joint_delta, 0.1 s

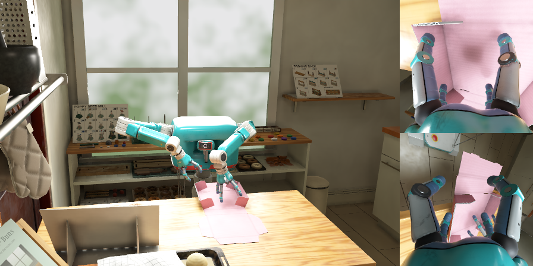R joints 103 73 -93 126 124 -48 0, 361 -130 106, -12 52 -84, 55 74 38, 96, tips 0 -55 123, 54 0 123, 0 55 124, -54 0 123. L joints 115 9 -114 47 -57 85 5, 550 37 58, 0 30 -96, 69 -69 -21, 126, tips 0 73 123, 73 0 123, 0 -73 123, -73 0 123. Torso joints 308. Base. Camera 2333 -434 891, -95 17 -27, 17 99 2

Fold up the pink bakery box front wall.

R417530512587509573424501t500500500i500500500m500500500r500500500 L511516483536487512508499t500500500i500500500m500500500r500500500 B500500500
